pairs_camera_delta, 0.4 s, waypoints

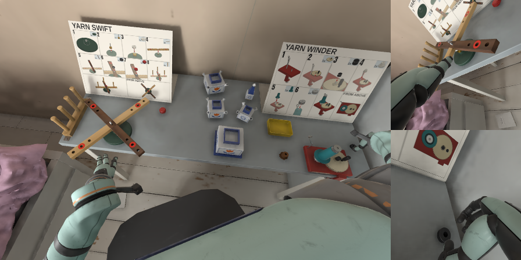R 680 64 733, -1 48 88, 80 -52 29, 21, tips 14 16 90, 14 63 91, 5 36 62. L -262 158 541, -16 54 82, 49 77 -41, 23, tips 47 -87 63, 23 -120 82, 4 -126 89. Base. Camera 672, 3 -49 -87

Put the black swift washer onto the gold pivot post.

R: position x=+0 y=+12 z=+23 rotation rx=-0.3 ry=+0.0 rz=+0.0 grip=-1 thumb thumb_x=+0 thumb_y=+0 thumb_z=+0 index index_x=+0 index_y=-1 index_z=+0 middle middle_x=+0 middle_y=+0 middle_z=+0 | L: position x=-1 y=+0 z=+1 rotation rx=+0.1 ry=-0.1 rz=+0.1 grip=+1 thumb thumb_x=-1 thumb_y=+0 thumb_z=+0 index index_x=+0 index_y=-1 index_z=-1 middle middle_x=+0 middle_y=-3 middle_z=-4 | base forward=-1 left=-1 turn_left=+0.0
